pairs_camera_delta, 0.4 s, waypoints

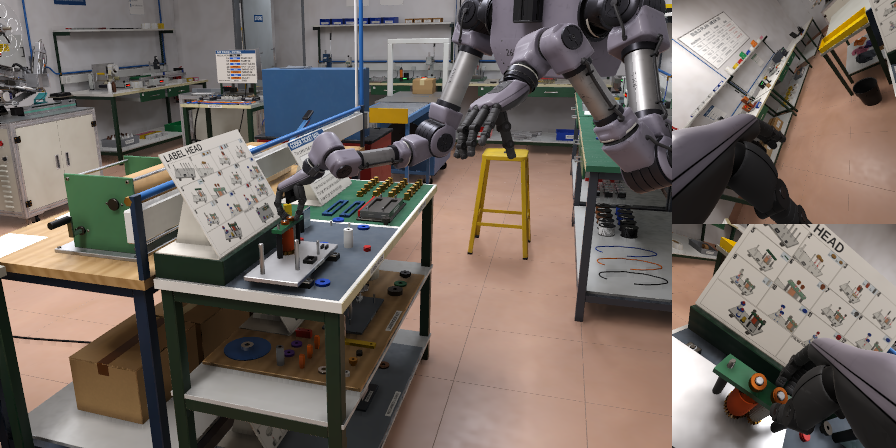R -127 -24 1735, -2 96 29, -94 -12 31, 20, tips 15 30 124, 22 66 125, 5 64 125, -12 43 56, -28 40 51. L 286 -136 1172, -1 100 10, 91 -3 42, 96, tips 15 12 123, 26 -105 124, 5 -106 125, -16 -106 122, -40 -102 103. Base. Camera 1424, -2 -95 -30

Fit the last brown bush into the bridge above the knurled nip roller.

R: position x=+0 y=+0 z=+0 grip=+12 thumb thumb_x=+0 thumb_y=-6 thumb_z=+0 index index_x=+1 index_y=+5 index_z=+0 middle middle_x=+0 middle_y=+6 middle_z=+0 ring ring_x=+0 ring_y=-2 ring_z=+7 little little_x=+1 little_y=-3 little_z=+6 | base forward=+0 left=+0 turn_left=+0.0
